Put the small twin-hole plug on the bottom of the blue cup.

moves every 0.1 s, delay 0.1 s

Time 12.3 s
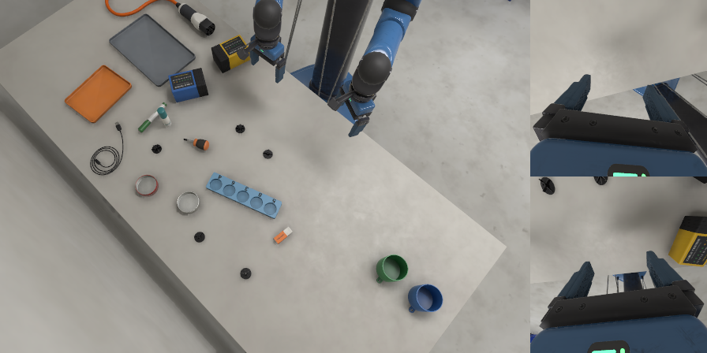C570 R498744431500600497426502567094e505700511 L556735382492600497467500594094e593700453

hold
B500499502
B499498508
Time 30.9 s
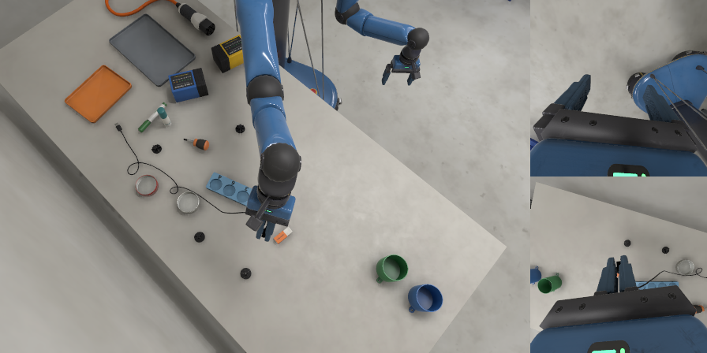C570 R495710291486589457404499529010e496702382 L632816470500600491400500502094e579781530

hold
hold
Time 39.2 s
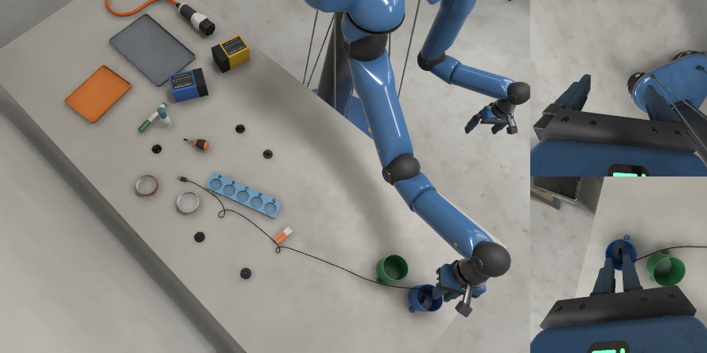C570 R614747262491594466403500526018e592735343 L707816414500600491400500502094e654781474

R503483511494500502500
R501495504
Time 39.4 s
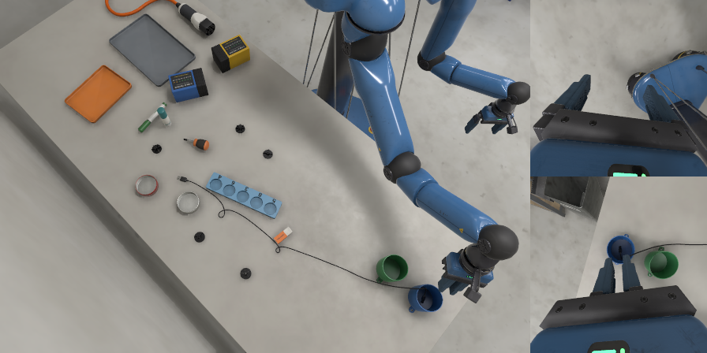C570 R615744264490592462403501526018e594737345 L707816414500600491400500502094e654781474

hold
hold
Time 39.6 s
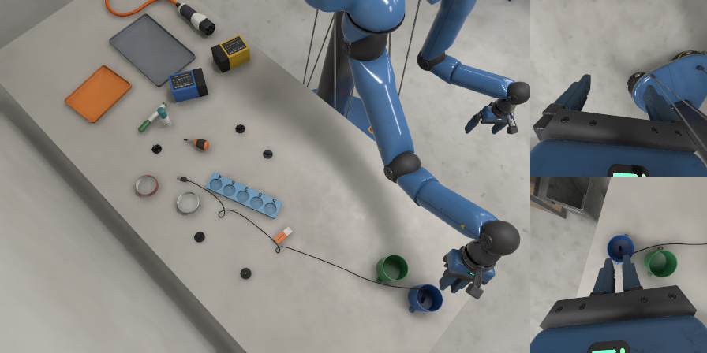C570 R615745264490592462403500526018e594737345 L707816414500600491400500502094e654781474

hold
hold
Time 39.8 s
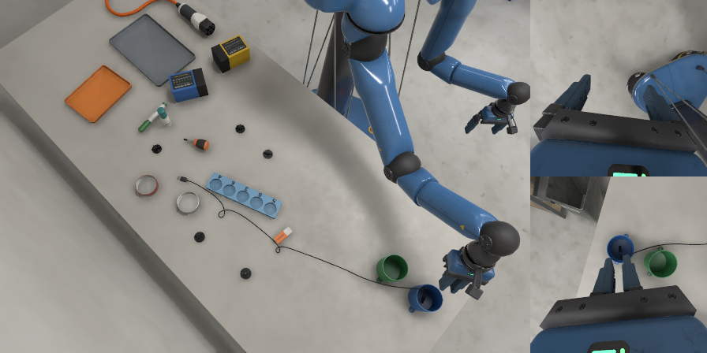C570 R615745264490592463404500526018e594737345 L707816414500600491400500502094e654781474

hold
hold
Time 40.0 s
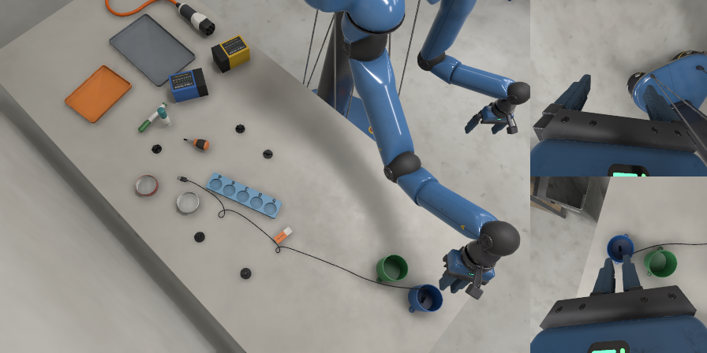C570 R615745264490592463404500526018e594737345 L707816414500600491400500502094e654781474

hold
hold
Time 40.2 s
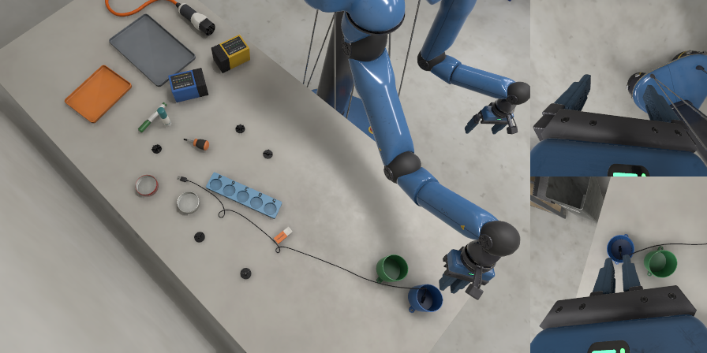C570 R615745264490592463404500526018e594737345 L707816414500600491400500502094e654781474

hold
hold
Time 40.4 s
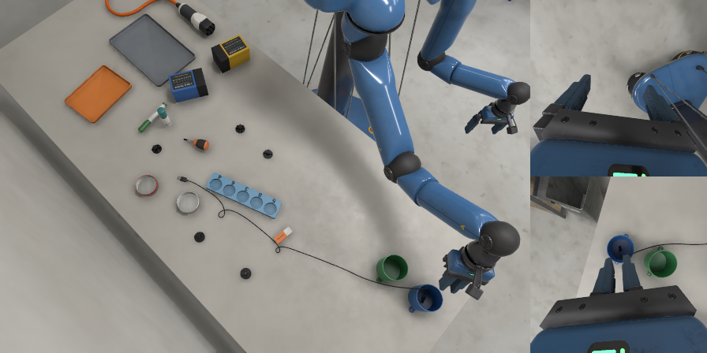C570 R615745264490592463404500526018e594737345 L707816414500600491400500502094e654781474

done
